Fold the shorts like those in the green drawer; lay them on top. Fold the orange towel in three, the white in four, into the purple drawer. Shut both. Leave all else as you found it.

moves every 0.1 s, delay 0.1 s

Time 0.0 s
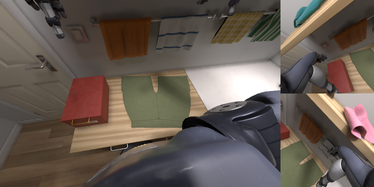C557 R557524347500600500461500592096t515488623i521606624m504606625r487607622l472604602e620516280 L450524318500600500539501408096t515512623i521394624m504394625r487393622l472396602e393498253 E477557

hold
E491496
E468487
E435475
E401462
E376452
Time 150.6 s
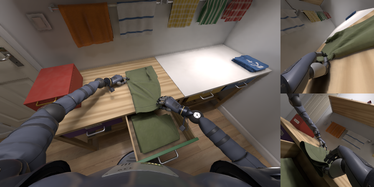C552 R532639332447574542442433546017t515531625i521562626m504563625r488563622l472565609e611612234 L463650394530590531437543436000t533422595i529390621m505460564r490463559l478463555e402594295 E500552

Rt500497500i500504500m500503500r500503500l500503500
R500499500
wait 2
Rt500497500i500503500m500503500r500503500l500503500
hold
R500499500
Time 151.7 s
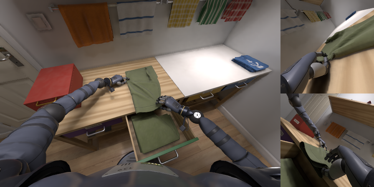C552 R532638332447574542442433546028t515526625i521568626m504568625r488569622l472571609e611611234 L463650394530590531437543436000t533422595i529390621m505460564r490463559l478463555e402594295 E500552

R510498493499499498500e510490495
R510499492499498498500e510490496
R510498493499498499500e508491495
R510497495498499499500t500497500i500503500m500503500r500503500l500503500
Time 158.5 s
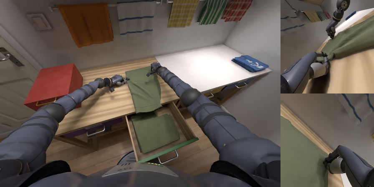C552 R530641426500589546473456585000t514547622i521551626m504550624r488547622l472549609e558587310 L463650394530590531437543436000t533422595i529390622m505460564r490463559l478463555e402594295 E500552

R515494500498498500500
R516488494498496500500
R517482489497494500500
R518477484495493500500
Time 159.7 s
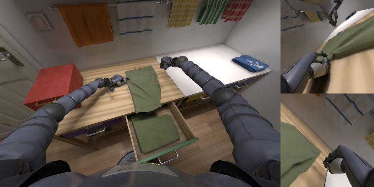C552 R546623415492594534456466583000t514546623i522552626m503550625r488551622l472553609e589581305 L463649394530590531437543436000t533422595i529390621m505460564r490463559l478463555e402594295 E500552

Rt500500499
R501500495500498501500t500500499r500501500 L499497498
R503500484500495502500t501497500i501504500m500503500r500504500l500503500 L498488496i500504502e488485501
R506500475499493504500t500491501i501509501m500507500r500507500l500507500 L498480494
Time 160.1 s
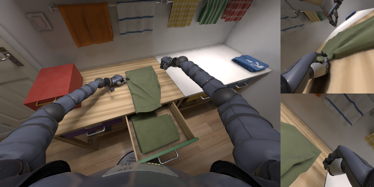C552 R546623414491594534456466583000t513542623i522550626m503551626r488551622l472553609e589582304 L463649393530590531437543436000t533422595i528391621m505460564r490463559l478463555e402594295 E500552

R507499472499493504500t501489501i501512501m500510500r500507499l500510500 L498475493i500499500
R507500471500493504500i500512500r500508500l501507500 L499476491i500497499
R505501471500492504500t501493501i499507499m500508500r500508500l500508500 L499478488500499500500
R504501474500493504500i499507499r500507500 L501482486i500498499
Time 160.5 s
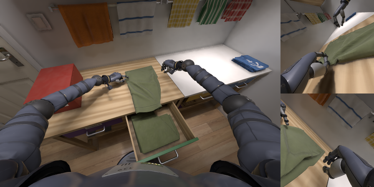C552 R548623403483593533450463578012t514532624i522559627m503560626r488558621l472562609e600584296 L462640391530591530436542436000t533422595i528393623m505460564r490463559l478463555e394585295 E500552

R503501479501495503500t500495500i500507500m501506500r500507500l500507500 L502487485501499499500i500499499
R503501483501496502500t500496500 L503492485501499499500
R502502484501497502500t501498500i500503500 L502494485500498500500e490475501
R502501484501497502500t501498500i499502499m500503499r500503500l500503500 L503493485500498499500e491478500
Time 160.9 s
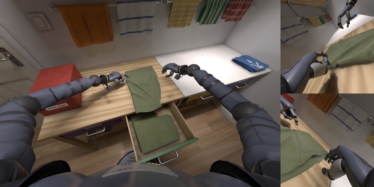C552 R550624393477592532445460573025t514527624i522567626m504567626r488567622l472569609e607587289 L463634384530590532438544435000t533422595i529391621m505460564r490463559l478463555e388577294 E500552

R503501482502496502500t501497500i499503499m500504499r500503500l500504500 L505493481e489505487
R502501480502496502500t500497500m500503500r500503500l500503500 L506493477500499499500e488526476
R502502479502496502500i500502500 L503493477501497499500e490529474
R502502477502496502500t500495500i500504500m500504500r500504500l500504500 L504492476502497499500e491523475
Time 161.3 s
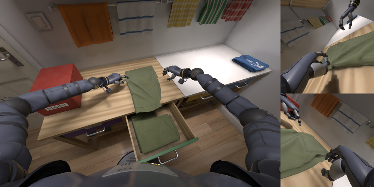C552 R550624386472590533442457569031t515524624i521570625m504570625r488571622l472573609e612588282 L464631376530590533440544434000t533422595i529391621m505460564r490463559l478463555e383577289 E500552

R503503471503495503500t500496500 L506491469502497499500e491524471
R504503464504493504500t500494500i500505500m500506500r500505500l500505500 L508488462502496499500e491525467
R505503460504493505500i500504500r500504500l500504500 L507486458502496499500e492522467
R504503465504494504500 L507487463502497499500e494515473
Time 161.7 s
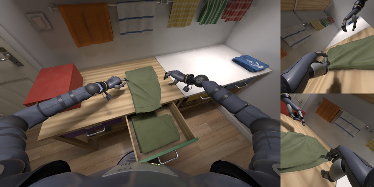C552 R551625373466587535439451563040t515520624i521574625m504575625r488575622l472577609e618589272 L467627363530588537444547432000t533422595i529391621m505460564r490463559l478463555e379587276 E500552

R502502481502496502500t500498500 L504493480501498499500
R500501495
hold
L500501501
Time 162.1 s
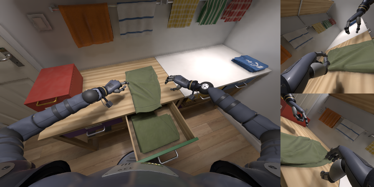C552 R552626365461585536438447557046t515516624i521577625m504577625r488577622l472580609e621591264 L468624354530587540447549431000t533422595i529391621m505460564r490463559l478463555e377592270 E500552

hold
Lt499509511i499500501m500501507r500501502
Lt496534527i496502502m500497530r500503518l502504507
Lt490563531i494503503m499473554r499487549l501500532
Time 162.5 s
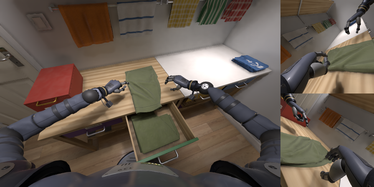C552 R552626364461585536437447557046t515516624i521577625m504577625r488578622l472580609e621591264 L468624354530587539447549431000t533423597i528390621m505460565r490463559l478463555e377592270 E500552

Lt487570520i494504502m499441553r497447560l497472552
Lt486558504m499444532r498433544l492433541
Lt490536496m500463509l493439519
Lm500480500l498462497
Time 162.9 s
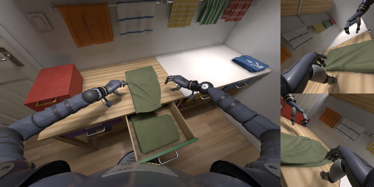C552 R552626364461585536437447557046t515516624i521577625m504577625r488578622l472580609e621591264 L468624354530587539447549431076t520494627i522394624m504413626r488422622l474439608e378592269 E500552

Lr500488498l501489495
hold
Ll500494497
Ll499494497
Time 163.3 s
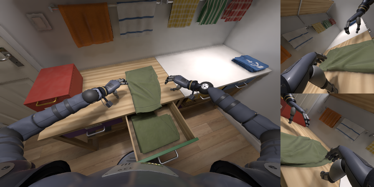C552 R552626364461585536437447557046t515516624i521577625m504577625r488578622l472580609e621591264 L468624354530587539447549431096t515512623i521394624m504394626r488395622l474403606e377592269 E500552

Ll499494497
Ll498494497
hold
hold
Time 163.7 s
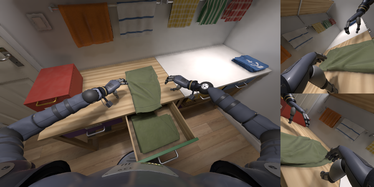C552 R552626364461585536437447557046t515516624i521577625m504577625r488578622l472580609e621591264 L468624354530587539447549431096t515512623i521394624m504394626r488393622l473398604e377592269 E500552

R499502488502499502500 L506503485502498499500t500497501i500503501m500504500r500503500l500501501
R497505476503498504500 L512505470504496498500t500494502i500508502m500502500r500507500l501504502
R497506470504498504500 L515505461505495497500t500498501i500506502m500503500r500503500l501502501
R497505470504498504500 L514504462505495497500t500495501i500507501m500504500r500505500l500502501
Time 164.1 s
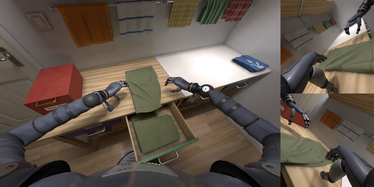C552 R551627359458583537438444555046t515516624i521577625m504577625r488578622l472580609e622592259 L471625348530586542450552431096t515510624i521397625m504396626r488397622l472398603e379597264 E500552

R496507471503497505500 L514505464505496497500t500496500r500505500
R496507472503497505500e500511473 L514506465505496497500i500503499m500507499r500505500l500504502
R496507472504498504500e498511472 L514506465505495497500t500497500i500502499m500504500r500505500l500506503
R496507472504498504500e496512471 L514506465505495497500t500494500i500503500m500507500r500505500
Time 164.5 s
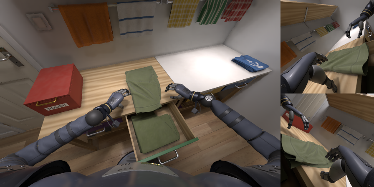C552 R549629347452578540440437550046t515516624i521577625m504577625r488578622l472580609e623596248 L477627333531581550457559432088t515505624i521405626m504401625r488403622l472400605e384609248 E500552

R495507473503497504500 L514506467505495497500t500493499i500505500m500505500r500505500l500506503
R494508475503498504500 L514507471504495498500t500493499i500505500m500505500r500505500e525517458
R493509480502499504500 L514510479504496498500t500497500i500504500m500505500r500505500l501504501
R491510484502499503500i500501500m500501500r500501500 L514513486504496499500t500495500i500505500m500505500r500505500l500505501
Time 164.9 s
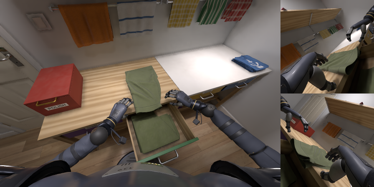C552 R547632336446573543442431545046t515516624i521577625m504577625r488578622l472580609e620602236 L482629319530576558465565433074t515497624i521410625m504408625r488408622l472408608e393618229 E500552

R490510488502499502500 L514515491503495499500i500505500m500505500r500505500l500504501
R489511489501500502500 L515515494503495498500i500505500m500505500r500505500l499502500
R489511489501500502500 L515515495504496498500t500496500i500505500m500505500r500505500l499499499
R488510490501500502500t500499500l500501500 L514515495504496499500t500496500i500505500m500505500r500505500l499498498
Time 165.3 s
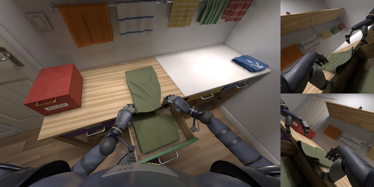C552 R543636330443570544445428542047t515516624i521578625m504578625r487578622l472580609e615607230 L488635315528572564471570434063t515493624i521415625m504413625r488415622l473417611e408623214 E500552

R488511490501500502500 L514516495503495499500t500496500i500505500m500505500r500505500e544502470
R489510490501500501500 L513515496503495499500t500496500m500505500e541500475
R493507494501500501500 L509509497t500496500l500502499
L503503499t500494500i500503500m500501500l500504500
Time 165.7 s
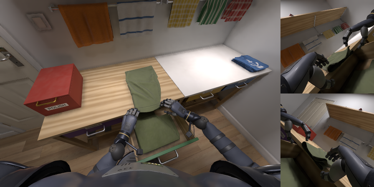C552 R538641326441567545447426541048t515515624i521578625m504578625r487578622l472580609e610612225 L494641313525568569477573436053t515488624i521421625m504420625r488420622l472415609e425625202 E500552

Lt500498500i500501500m500501500
R500500500 Lt500495500i500503500m500502500
Lt500501500i500499500m500501500
hold
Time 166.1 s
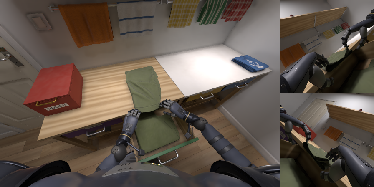C552 R537641325441567546447425541048t515515624i521578625m504578625r487578622l472581609e609613224 L495642313524568570477574436047t515484624i521423625m504422625r488421622l472419609e428625201 E500552

hold
R500499499
hold
hold
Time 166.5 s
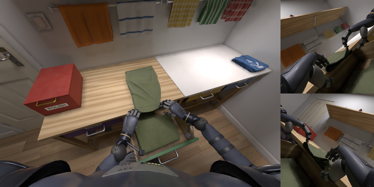C552 R537641325441567545447425541048t515515624i521578625m504578625r487578622l472581609e609613224 L495642313524568570477574436048t515485624i521422625m504422625r488421622l472419609e427625201 E500552

hold
R498502502t500498500i500503500m500503500r500503500l500503500 L501502503t500502500i500498500m500497500r500498500l500498500
R496504504t500496500i500504500m500504500r500505500l500504500 L503504506t500504500i500496500m500495500r500496500l500496500e498504509
R495505505t500495500i500505500m500505500l500504500 L504504508t500504500i500495500r500496500e499505511
R494504505r500503500l500503500 L503504507t500503500r500497500l500497500e501504509
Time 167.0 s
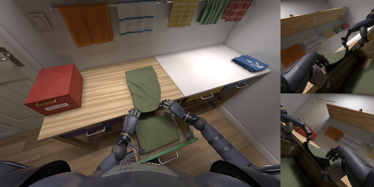C552 R537642326441567545447426541051t515514624i521580625m504580625r487581622l472583609e608613225 L495643314524567570477574436051t515486624i521420625m504420625r488419622l472417609e427625203 E500552

R494504505t500496500i500504500m500504500r500503500l500504500 L503504507t500504500i500496500m500496500r500496500l500497500e500504509
R495504505r500503500l500502500 L504504507e498505512
R493502507l500501500 L504503510e496506516
R490501508 L504501512e496506518
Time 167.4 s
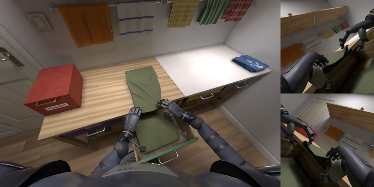C552 R534644328441567545447425541061t515509624i521585625m504585625r487585622l472588609e606615228 L497644317524568570477574436061t515491624i521415625m504415625r488415622l472413609e427627207 E500552

R488500508 L504500513e499505517
R488500509 L505500513
R488500509 L505499513
R488500509 L504500513
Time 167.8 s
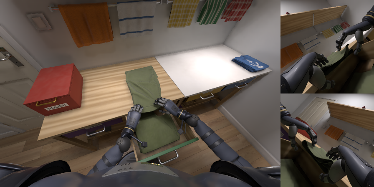C552 R530644332441567545447425541062t515509624i521585625m504585625r487586622l472587609e605617232 L499645322524568570477574436062t515491624i521415625m504414625r488414622l472413609e427630214 E500552

R488499508 L504500513e500504517
R489499508t500501500i500499500r500497500l500497500 L504499512t500498500i500503500m500503500r500503500l501502500e498504518
Rt501506500i500497500m500499500r500494500l500494500 L502500507t500495500i500502500m500501500r500506500l501505500e498502511
Rt500504500i500496500m500497500r500497500l500498500 L500500501t500496500i500503500m500503500r500503500l500504500
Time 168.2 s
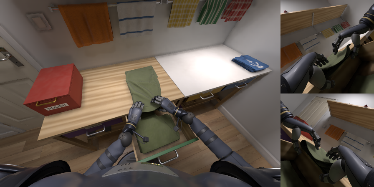C552 R525644335441567546447426541062t515508624i521585625m504585625r487585622l472587609e603618237 L501644328524568570477574436062t515491624i521415625m504415625r488414622l472413609e427631221 E500552

R502499498t501506500m500498500r500496500l500497500 L499499498t500494500i500503500r500502500
Rt501514499i500492500m500495500r500496500l500497500 L499498498t501487498i500507499m500505499r500503500l500502500
R501499499t500503500i500496500m500495500r500497500l501497500 L499499498t500500499i500501500m500502500l500502500
R501499499t500506500i500496500m500497500r500496500l500496500 Lt500491499i500506500m500504500r500506500l500505500
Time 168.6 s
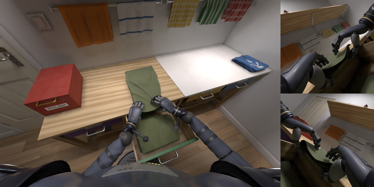C552 R525644336441567546447426541054t515513624i521582625m504583625r487581622l472583609e603618237 L501644328524568570477574436053t515486624i521418625m504417625r488418622l472417609e427631222 E500552

R502499498t500513498i500491499m500494499r500494500l500495500 L500499498t499502501i500503500r500503500l500503500
Rt499501500i500496500m500495500r500496500l500496500 L500499498t500496500m500501500r500504500l500504500
R501499499m500495500 L499499498t501484497i500509499m500505499r500504500l500504500
R501499499t500500501i500500501m500499500r500496500l500496500 L499499498t503471492i499515497m500509498r500504500l500504500
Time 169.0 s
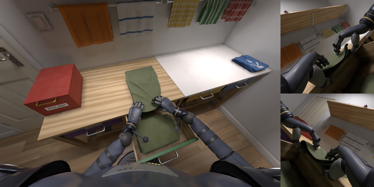C552 R525643335441567546447426541035t516525623i521573625m504577625r487575622l472577609e604618236 L501644327524568570477574436042t515480624i521424625m504422625r488423622l472421609e427631221 E500552

R502499499t501511498i500495499m500499499e505496501 L499499498t503468489i499518496m500511498r500504500l500504500
R502499499t500503500i500496500m500495500r500496500l500496500e504497501 L499499498t502477491i499515496m500510498r500506500l500505500
R502499499m500496500 L499499498t500491497i500509498m500507499r500507500l500507500
Rt499498501i500498501m500496501r500496500l500496500 Lt500499501i500506499m500504500r500507500l500507500
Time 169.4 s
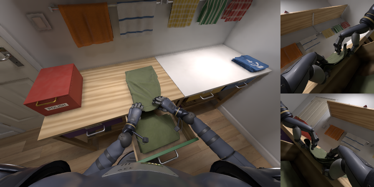C552 R526643334441567546447426541027t516529623i521569625m504573625r488570622l472573609e605617236 L500643326524568570477574436005t517454617i520436623m504432623r488429622l472427609e426631220 E500552

R501499499i500497501m500496501r500497500 L499500498t499502502i500505500m500502501r500505500l500505500
R501499498t500503500i500495500m500496500r500495500l500495500 L499500498m500502501r500504500l500504500
R502499498t500504500m500495500r500497500 L499499498t500499500i500506499m500502500r500504500l500503500
Rt500506499i500496499m500498499r500495500l500495500 L500499498t500495498i500507498m500503499l500503500
